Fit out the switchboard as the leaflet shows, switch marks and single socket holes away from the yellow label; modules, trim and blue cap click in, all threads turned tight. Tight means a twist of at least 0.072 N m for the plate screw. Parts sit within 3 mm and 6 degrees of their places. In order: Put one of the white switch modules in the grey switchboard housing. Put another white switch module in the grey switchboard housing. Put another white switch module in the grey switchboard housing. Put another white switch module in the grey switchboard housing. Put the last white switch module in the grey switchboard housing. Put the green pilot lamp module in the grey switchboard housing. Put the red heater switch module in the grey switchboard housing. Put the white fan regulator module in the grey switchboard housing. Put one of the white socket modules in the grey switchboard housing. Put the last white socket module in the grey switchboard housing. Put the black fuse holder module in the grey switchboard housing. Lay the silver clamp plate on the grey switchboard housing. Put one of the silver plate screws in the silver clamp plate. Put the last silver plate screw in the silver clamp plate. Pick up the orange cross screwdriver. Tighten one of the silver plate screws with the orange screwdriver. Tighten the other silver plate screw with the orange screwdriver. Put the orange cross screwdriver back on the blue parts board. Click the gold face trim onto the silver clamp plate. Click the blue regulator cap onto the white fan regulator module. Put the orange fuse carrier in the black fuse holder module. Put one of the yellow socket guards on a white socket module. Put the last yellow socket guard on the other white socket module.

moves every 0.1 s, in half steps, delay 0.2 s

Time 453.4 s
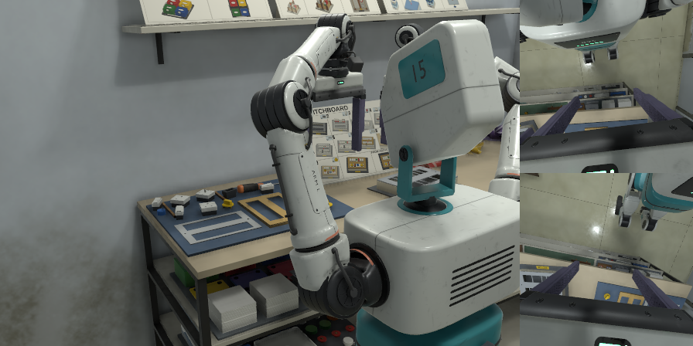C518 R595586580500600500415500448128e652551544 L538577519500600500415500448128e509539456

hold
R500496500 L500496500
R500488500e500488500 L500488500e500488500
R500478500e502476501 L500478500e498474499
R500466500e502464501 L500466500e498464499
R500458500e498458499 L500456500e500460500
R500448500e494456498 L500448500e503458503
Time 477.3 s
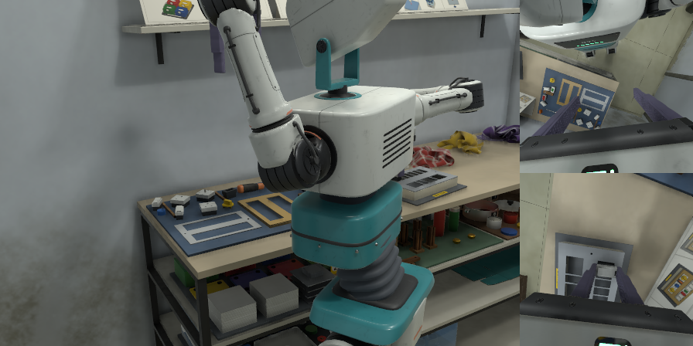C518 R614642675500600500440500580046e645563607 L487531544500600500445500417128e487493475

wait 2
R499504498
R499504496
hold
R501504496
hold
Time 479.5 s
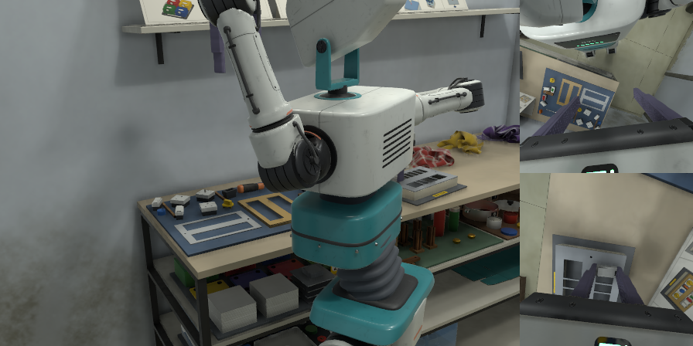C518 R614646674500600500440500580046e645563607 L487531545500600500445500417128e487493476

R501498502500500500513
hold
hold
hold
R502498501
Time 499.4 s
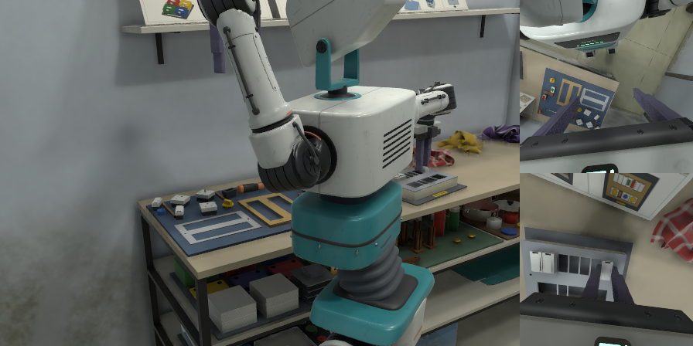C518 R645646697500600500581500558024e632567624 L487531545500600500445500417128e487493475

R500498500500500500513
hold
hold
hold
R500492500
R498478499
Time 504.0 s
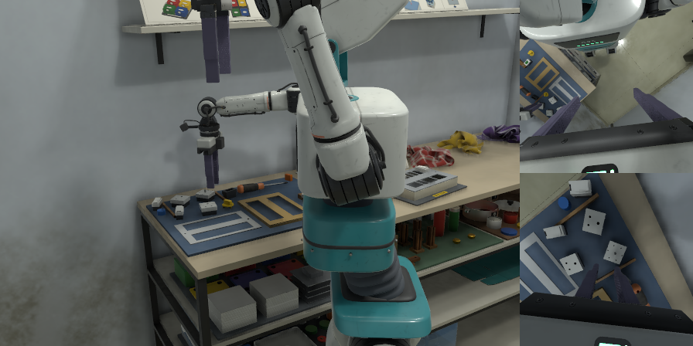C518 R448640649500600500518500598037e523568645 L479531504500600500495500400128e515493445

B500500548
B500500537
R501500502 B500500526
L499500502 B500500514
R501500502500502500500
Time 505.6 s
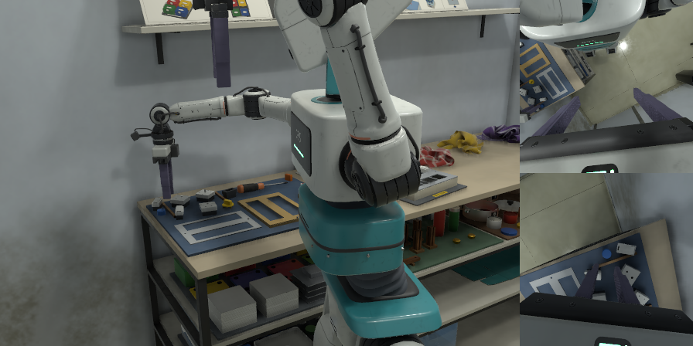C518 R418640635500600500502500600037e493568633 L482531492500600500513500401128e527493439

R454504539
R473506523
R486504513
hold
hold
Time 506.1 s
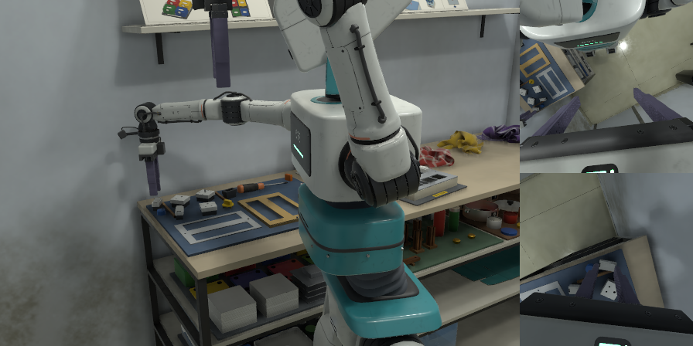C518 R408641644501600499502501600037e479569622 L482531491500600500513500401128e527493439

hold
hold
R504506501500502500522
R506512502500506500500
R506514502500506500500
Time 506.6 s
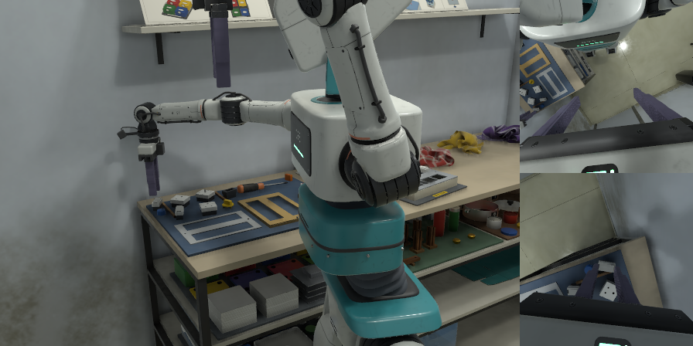C518 R408641644500600500502500600037e480569623 L482531491500600500513500401128e527493439

R502516501
R500520500
R500524500
R500528500
R500530500
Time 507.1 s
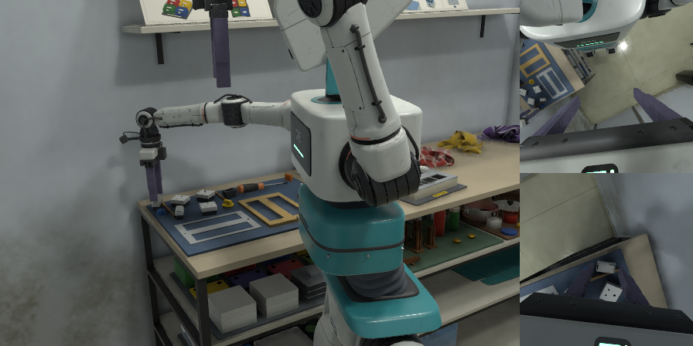C518 R409646644500600500505500600059e480571623 L482531491500600500513500401128e527493439

R500520500
hold
R500500500
hold
R500500500500500500460
R500500500500500500460
R500500500500500500460
hold
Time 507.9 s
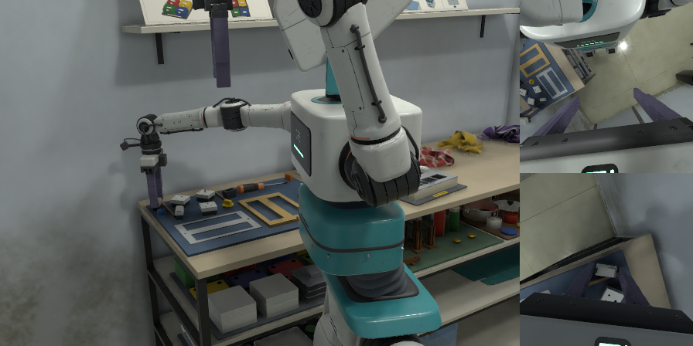C518 R408651644500600500505500600059e480573622 L482531492500600500513500401128e527493439

R500500500500500500460
R500500500500500500490
R500496500500500500490
R500484500500500500490
R502466501
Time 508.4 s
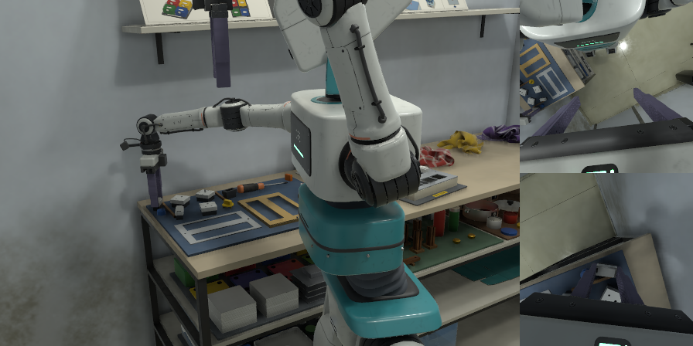C518 R408651644500600500505500600046e480573622 L482531492500600500513500401128e527493439

R506440502500504500500
R512422501500508500500
R536432506500522500500
R564454510498538499500
R593478516498556499500
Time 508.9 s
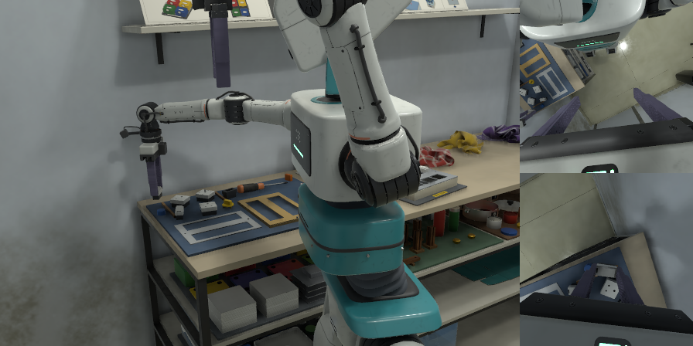C518 R410637645500600500510500600046e486567629 L482531491500600500513500401128e527493439

R613492519498568499500
R623500520498574499500
R628500519499576498500
R628502519497578497500
R627502521496578499500
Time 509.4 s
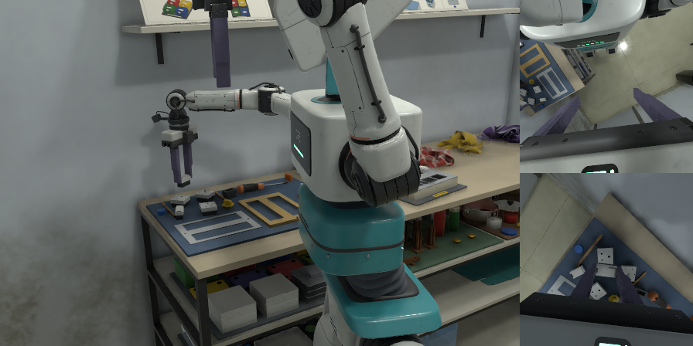C518 R438632649499600501563500578046e517566644 L482531492500600500513500401128e527493439

R627502521498576499500e621504505 Le500500500
R626500519499576498500e616508495
R614502518499570498500e605506488
R599506518499560498500e590502482
R573514512499544498500e563504484
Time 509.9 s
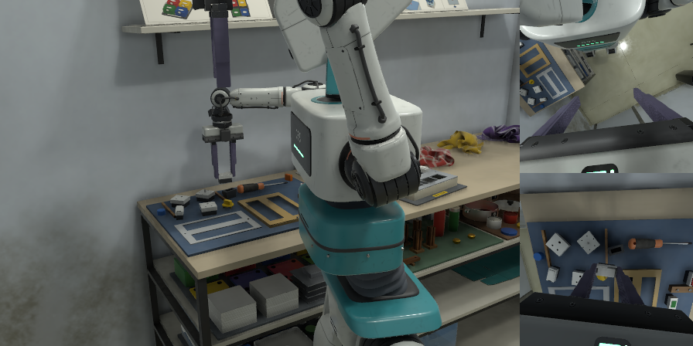C518 R472632655499600501598501517046e550567645 L482531492500600500513500401128e527493439

R546518507499528498500e541500489
R520514504
R504504501500504500500
R500500500
hold
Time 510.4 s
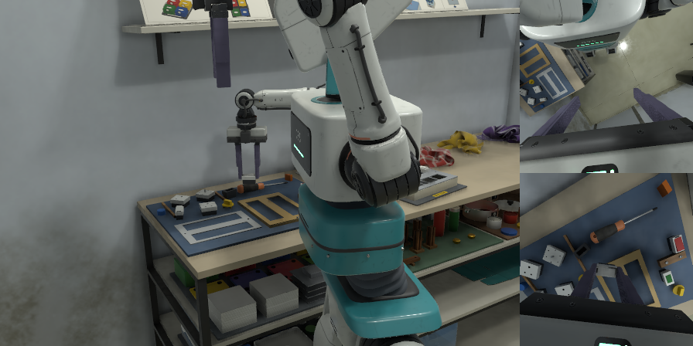C518 R486635657500600500599500488046e560567642 L482531492500600500513500401128e527493439

B500500499
B500500491
B500500477
R501500502 B500500462
R503500503 B500500448
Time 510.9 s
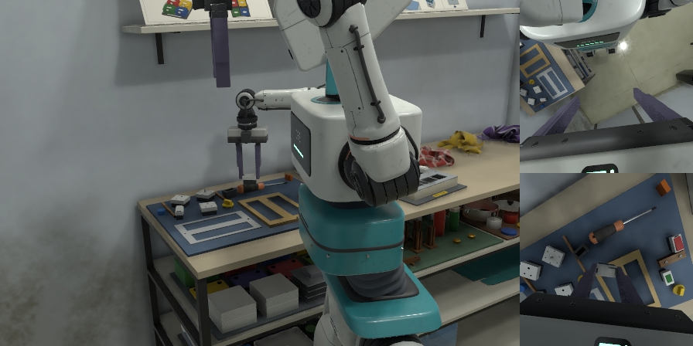C518 R489635658500600500599500486046e564567642 L481531493500600500511500401128e524493440

L499500502 B500500438
R502500501 B500500432
B500500431
B500500434
B500500441
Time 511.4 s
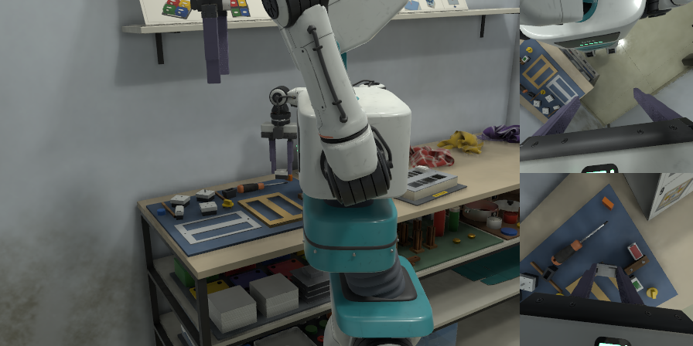C518 R523635669500600500594500465046e595567636 L479531510500600500489500401128e509493449

B500500451
B500500464
R498500499 B500500480
R496500499 L501500498
R496500499
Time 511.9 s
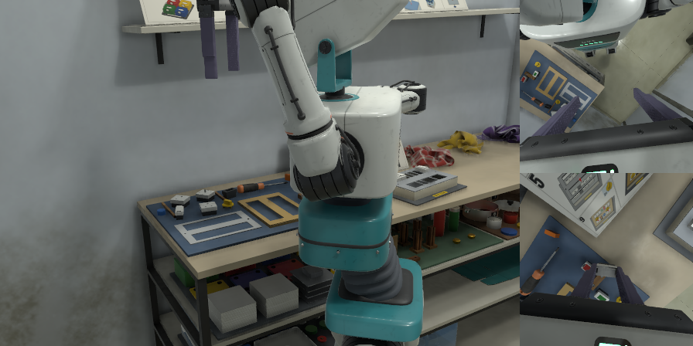C518 R553635673500600500585500448046e615567628 L480531524500600500471500404128e499493458

hold
hold
L500500500
hold
hold
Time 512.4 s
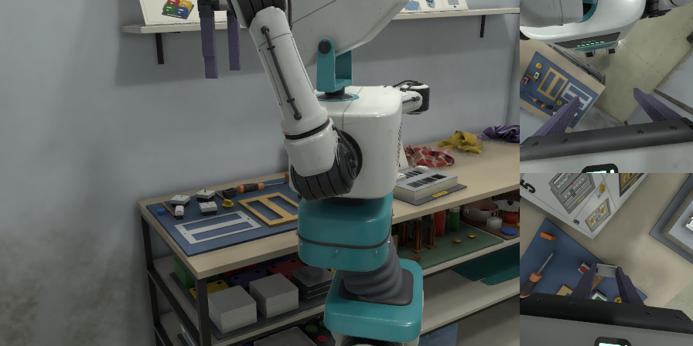C518 R553635672500600500585500448046e614567629 L480531524500600500471500404128e500493457

R514488502500502500500
R534480503500506500500
R564484508500510500500
R592494512500514500500e540502455
R612498515500518500500e544502448
R624500516500520500500e540502447
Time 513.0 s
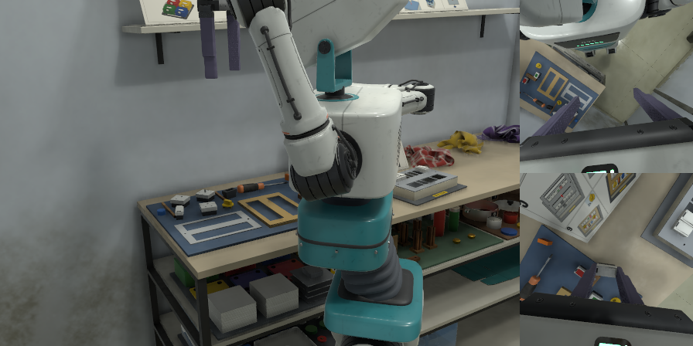C518 R563632674500600500582500443046e621566622 L480531524500600500471500404128e500493457

R629500516501520498500e536504448
R629502516501520498500
R628500517501522498500
R626500517501520498500e513496475
R617506514501518498500e509506482
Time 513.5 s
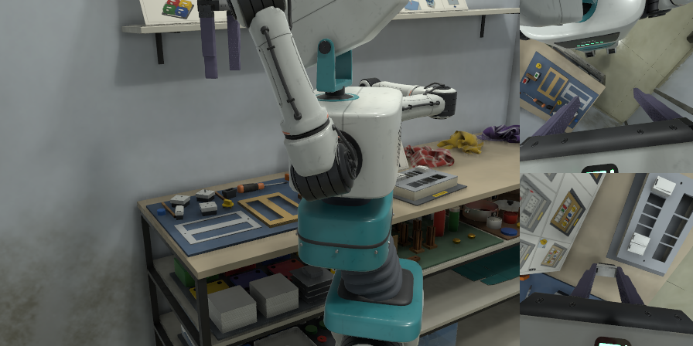C518 R598632678500600500570500428046e629566609 L480531524500600500471500404128e500493457

R598514513501516498500
R570522509501512498500
R540524507501506498500
R515516504
R504506501
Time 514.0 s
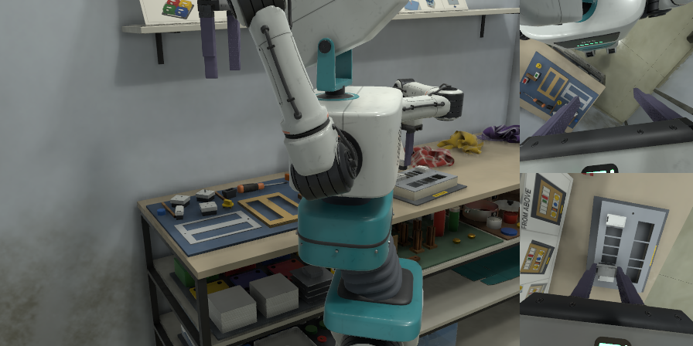C518 R623636681500600500559500419046e631568607 L480531524500600500471500404128e499493457

hold
hold
hold
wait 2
R499510502
R499520502500502500500
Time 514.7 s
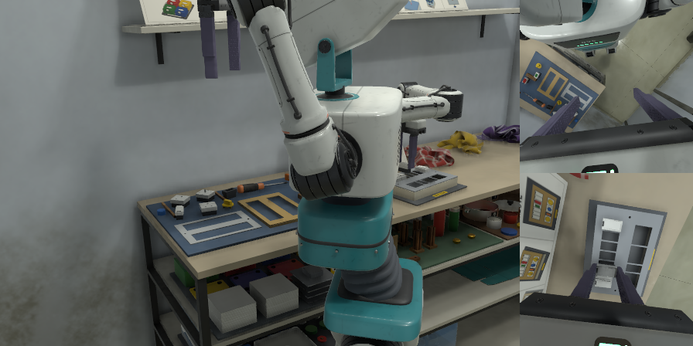C518 R625637681500600500559500419046e631568606 L480531524500600500471500404128e499493457

R499520502
R499516502
R500512500
R500508500
R500506500
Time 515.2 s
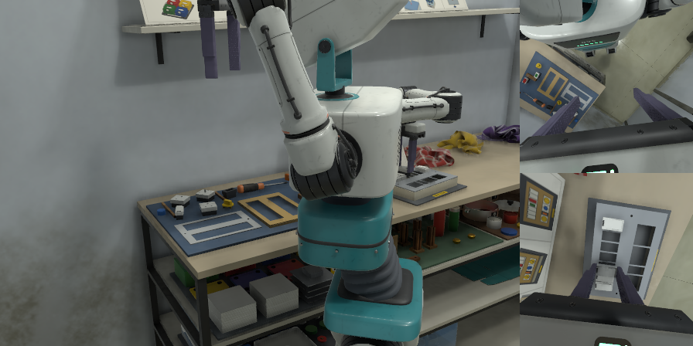C518 R624642682500600500558500418046e630570607 L480531524500600500471500404128e499493457

R500506500
hold
R500502500
hold
hold
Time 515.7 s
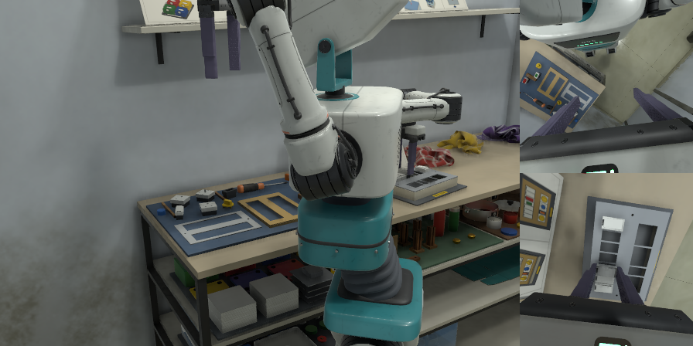C518 R625643682500600500558500418046e630570607 L480531524500600500471500404128e499493457

R500506500
R500514500
R500524500
R500530500
R500526500e499520498
Re498518499
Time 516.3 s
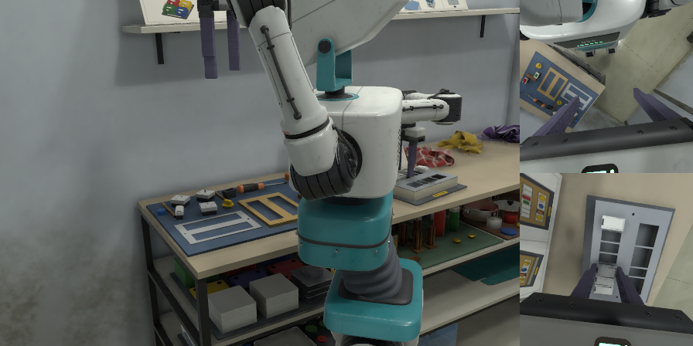C518 R625645682500600500558500418046e630571607 L480531524500600500471500404128e499493457

R500508500
R500500500
R500498500
hold
hold
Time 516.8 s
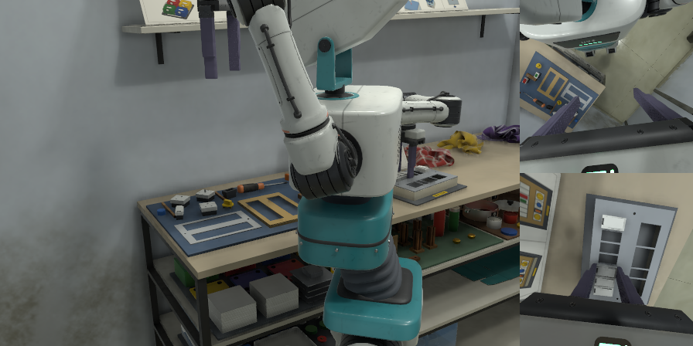C518 R625646682500600500558500418046e630573607 L480531524500600500471500404128e499492457

R500498500500500500513
hold
hold
hold
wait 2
R500492500
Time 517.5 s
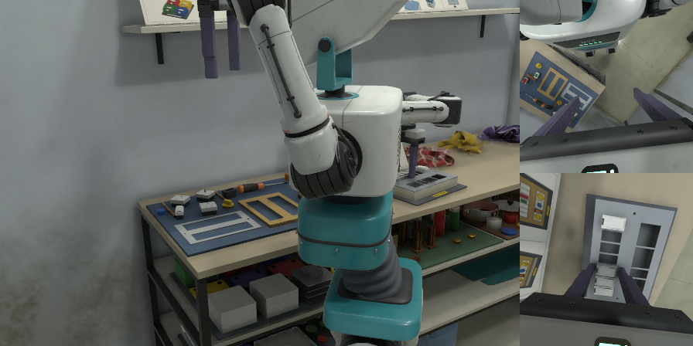C518 R625646682500600500558500418059e630572607 L480531524500600500471500404128e499492457

R498476499
R487464496500494500500
R468464489500488500500
R440474483500478500500
R412488473500466500500
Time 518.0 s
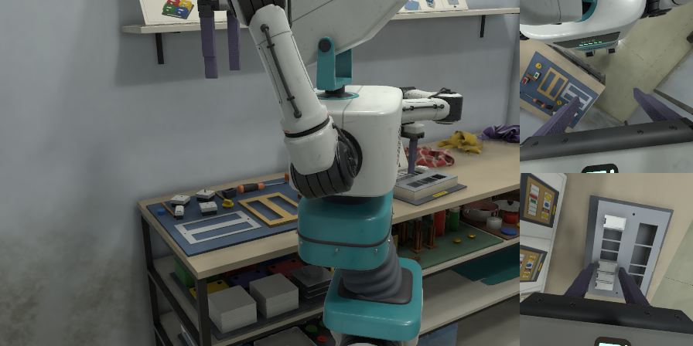C518 R621639681500600500561500421059e631569606 L480531524500600500471500404128e499492457

R391498467499458502500e499504502
R381502464498454501500e495510509
R377500463498452499500e490504520
R375500463500452500500e486498527
R375500463499454502500e479500538
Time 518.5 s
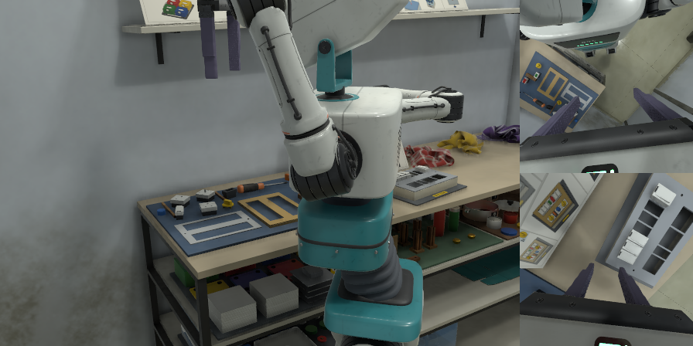C518 R592638672501600500587499451059e630569607 L480531524500600500471500404128e500493457

R377500465498454501500e472498548
R377500465498452501500e461502558
R375500463499452502500e453500562
R375500463499452502500e444498565
R377500463499452502500e433500568
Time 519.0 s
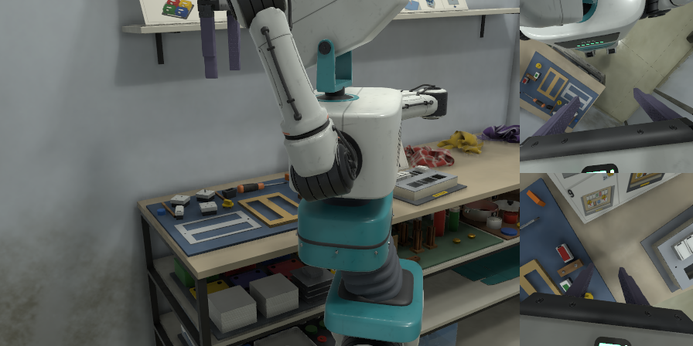C518 R558638662501600501600499493059e621568621 L480531524500600500471500404128e500493457

R377500463499454502500e425496568
R377500463499454502500e415496565
R377500463499452502500e403496562
R377500463499452502500
R377500463500454500500
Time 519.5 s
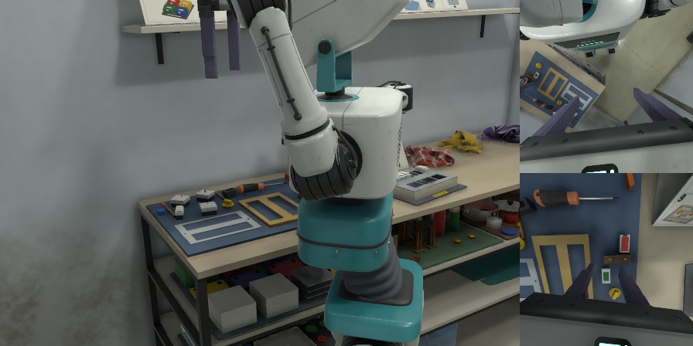C518 R525638652500600500593500538059e599567640 L480531524500600500471500404128e500493457

R377500463500454500500
R377500463499454502500 L500500500
R377500463499452502500
R377500463499452502500e376492504 Le498500499
R375500463499454502500e377492494
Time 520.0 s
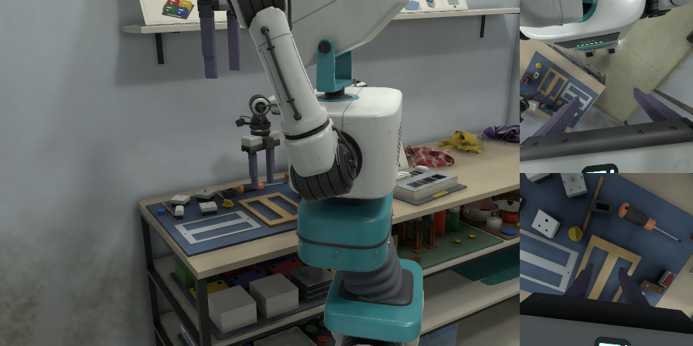C518 R491638642501600500567499574059e565566649 L480531524500600500471500404128e500493457

R375498465501454502500e378494482
R377500463501452502500e381498473
R377500465501452502500e385496459
R377500465499454502500e384498448
R383498467499456502500e392504440
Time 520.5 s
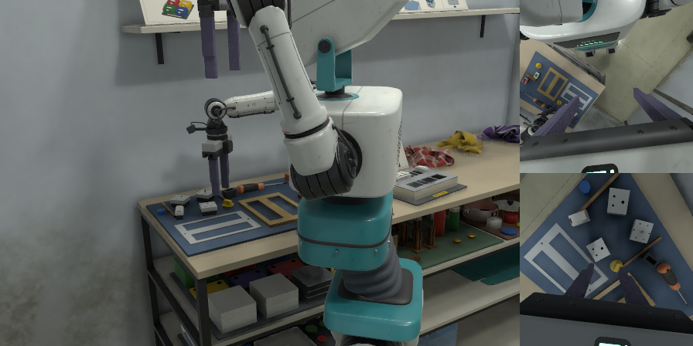C518 R457638632501600500528500596059e531565643 L480531524500600500471500404128e499493457

R392502470501458502500
R415510478501466502500
R444516486501478502500
R470516496501490502500
R489508501
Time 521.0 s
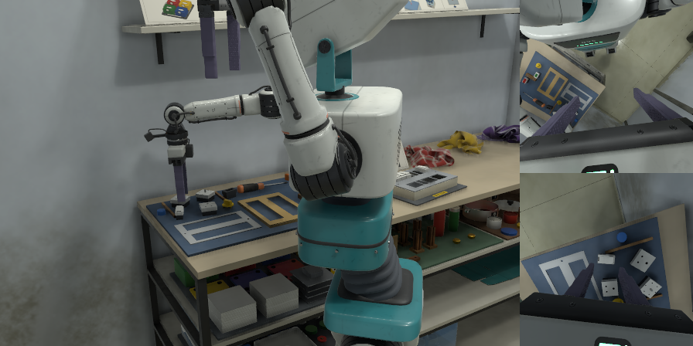C518 R433639624501600499495501600059e508566629 L480531524500600500471500404128e499493457

R497502503501500502500
hold
hold
hold
R502524501500498500500
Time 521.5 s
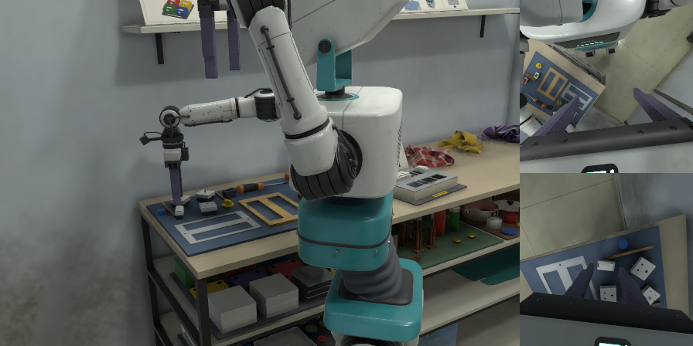C518 R430641624500600500492500600059e505568625 L480531524500600500471500404128e499493457

R501546502500496500500
R501548502
R500534500
R500518500
hold
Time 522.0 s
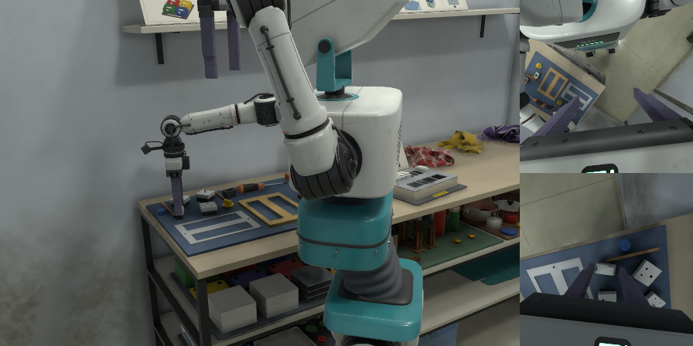C518 R431650624500600500491500600059e505572625 L480531524500600500471500404128e499493457

R500500500
hold
R500500500500500500460
R500500500500500500460
R500500500500500500460
hold
R500500500500500500460
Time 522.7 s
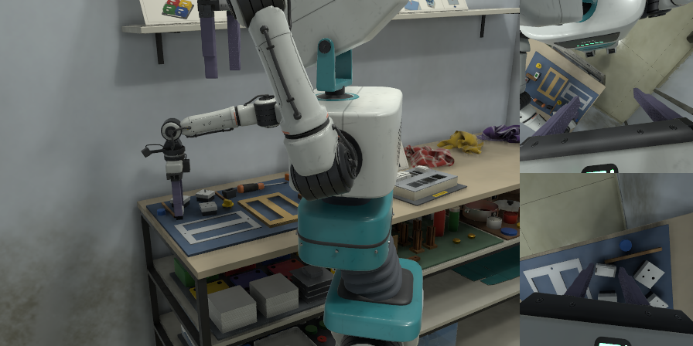C518 R430651624500600500491500600057e505572625 L480531524500600500471500404128e499493457

R500500500500500500490
R500498500500500500490
R500484500500500500490
R500464500
R506438502500502500500
R515424504500504500500
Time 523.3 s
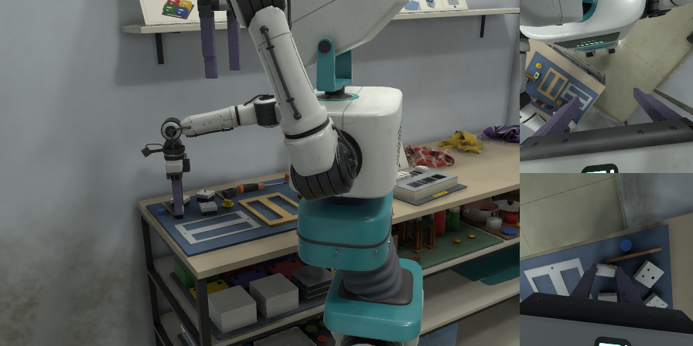C518 R430648624500600500490500600046e505570625 L480531524500600500471500404128e499493457

R536438512500512500500
R562464522499522498500
R591484530499532498500
R612494536498540499500
R623500541498544499500
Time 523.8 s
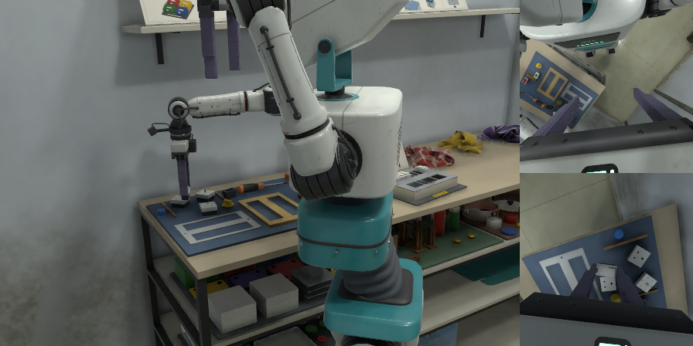C518 R441634628500600501503499600046e519564637 L480531524500600500471500404128e499493457

R623502541499544498500
R624502539499544498500
R623502541499544498500
R623500541499544498500
R623500541499544498500
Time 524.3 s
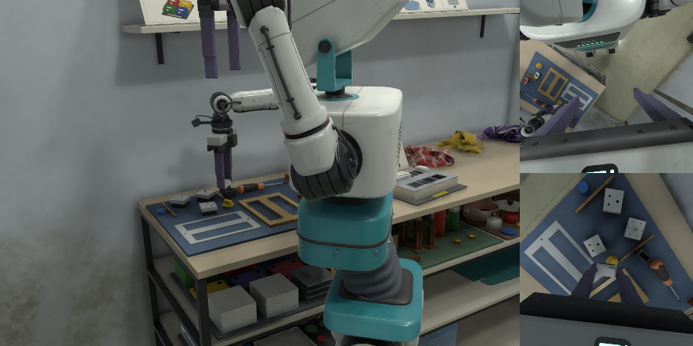C518 R474634638499600501543500590046e552565649 L480531524500600500471500404128e499493457

R623502541499544498500
R623502541499544498500
R623502541499544498500
R623500541501544498500e613514461 Le500502500
R622500541501544498500e607518453
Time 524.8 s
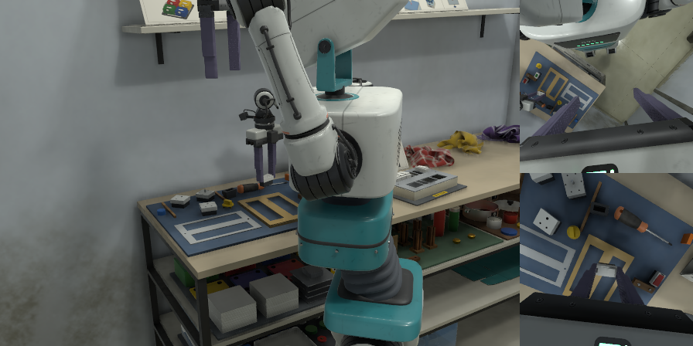C518 R507634650499600500576500565046e586566645 L480531524500600500471500404128e499493457

R622500539500544500500e599516445
R623500541501544498500e592508441
R622500541501544498500e580510437
R622500541499544498500e569508439
R622500541498542499500e561504438
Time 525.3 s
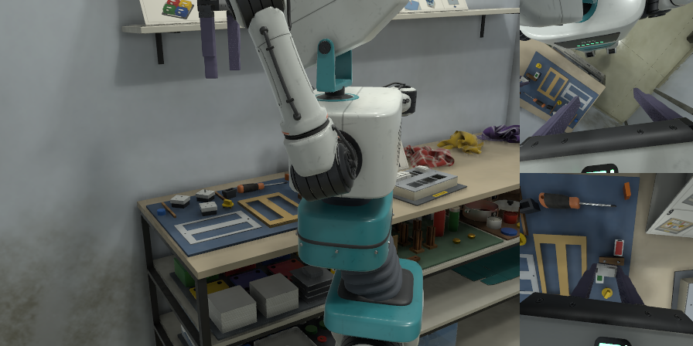C518 R541634660499600500596500529046e613570630 L480531524500600500471500404128e499493457

R623500541501542498500e549506443
R622500541501544498500e539500451
R622502541501544498500e534500453
R622500541501544498500e525498463
R622498541501544498500e519498470
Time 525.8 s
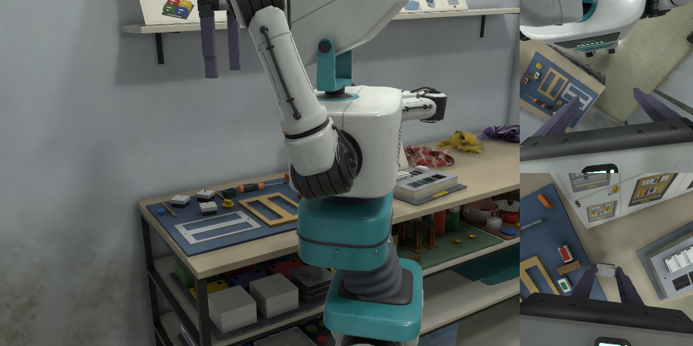C518 R575634671499600499599501487046e626571615 L480531524500600500471500404128e499493457

R622500541501542498500e512498480
R622500541501542498500e505498491
R621500542502544499500e500496500 Le502500501
R621500542502544499500e495494509
R619500542501542496500e487492525
